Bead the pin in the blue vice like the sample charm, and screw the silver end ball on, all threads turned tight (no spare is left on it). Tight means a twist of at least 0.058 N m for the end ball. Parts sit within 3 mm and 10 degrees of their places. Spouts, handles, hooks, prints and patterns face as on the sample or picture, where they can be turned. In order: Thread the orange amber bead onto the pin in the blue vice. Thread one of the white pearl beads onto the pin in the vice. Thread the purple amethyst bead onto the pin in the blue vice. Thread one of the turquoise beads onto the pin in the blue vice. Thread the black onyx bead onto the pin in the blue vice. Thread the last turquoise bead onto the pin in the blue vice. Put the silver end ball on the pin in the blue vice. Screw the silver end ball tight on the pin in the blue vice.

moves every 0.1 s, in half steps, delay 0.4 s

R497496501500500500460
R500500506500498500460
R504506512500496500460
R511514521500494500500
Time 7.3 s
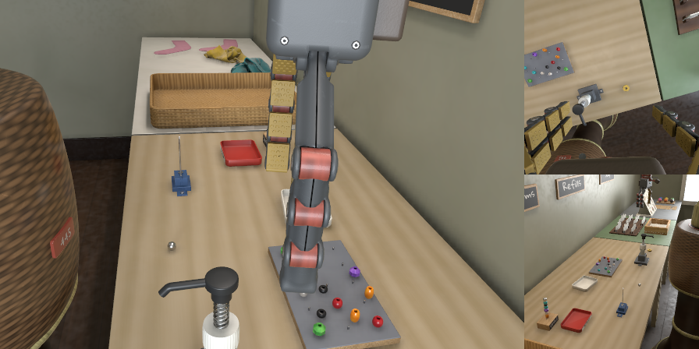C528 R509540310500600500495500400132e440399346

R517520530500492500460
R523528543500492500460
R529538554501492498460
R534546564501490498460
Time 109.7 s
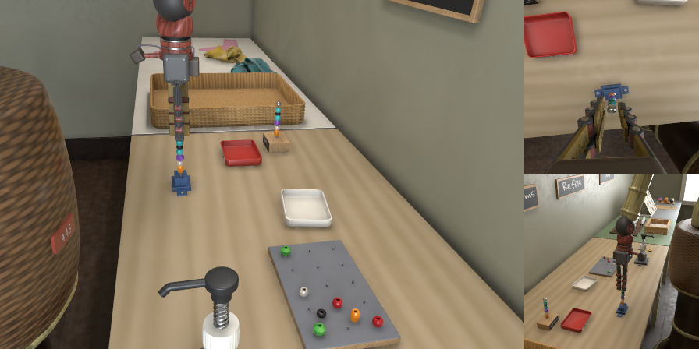C528 R460594478500600500534500406023e435431436

R497496497500388500500
R499496497498388499500
R499496497500388500500
R496498499500388500500
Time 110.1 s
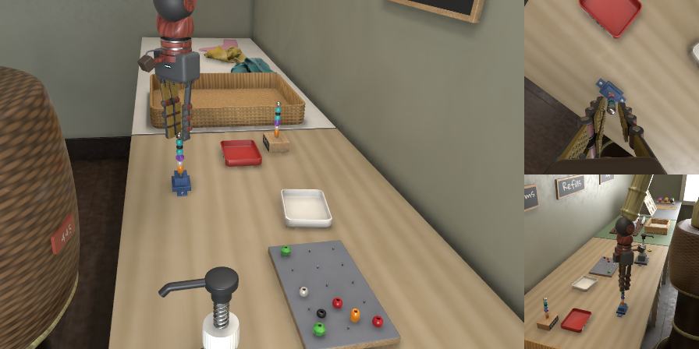C528 R460594478500600500595500469023e435431436

R499498497501390498500
R499496497501390498500
R497496497500388500500
R498496499500388500500
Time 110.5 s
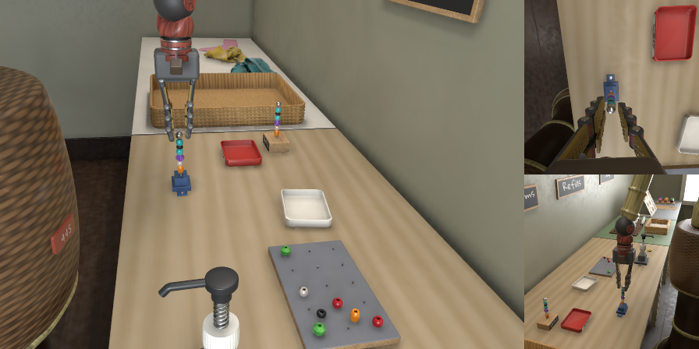C528 R460594478500600500592500539023e435431436

R498496499500388500500
R498496499501388498500
R497496497501388498500
R497496497500390500500
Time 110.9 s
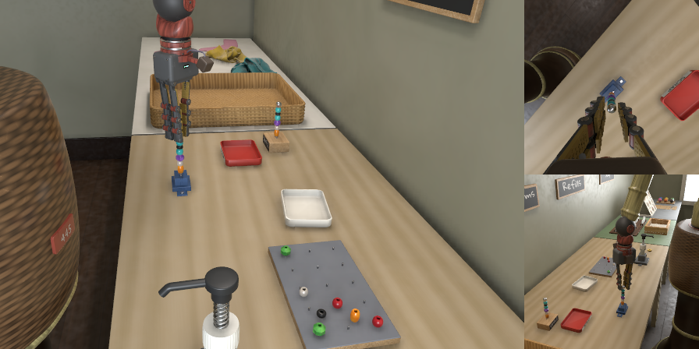C528 R460594478500600500525500597023e435431436

R499496497500396500500
R498498499500434500500
hold
R498496499500496500500
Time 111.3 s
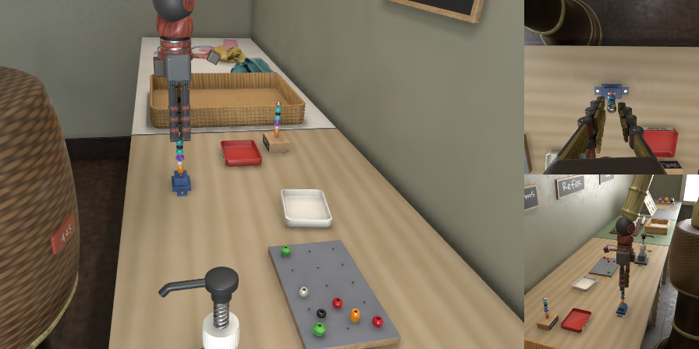C528 R460594478500600500447500585023e435431436

R499496497501500498477
hold
R497496497
R498496499500500500500
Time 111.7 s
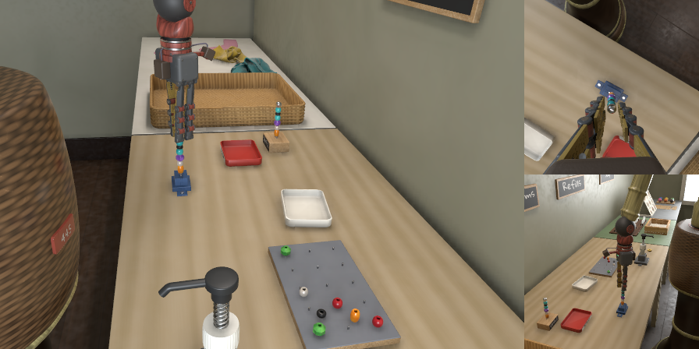C528 R460594478500600500431500573023e435431436

hold
hold
hold
hold
